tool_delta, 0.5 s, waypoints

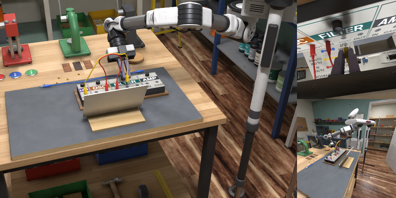R -74 805 1385, 26 64 -72, 94 0 34, 11. Base. Camera 909, 1 55 83, 100 -2 0

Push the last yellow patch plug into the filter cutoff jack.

R507499506500500499489
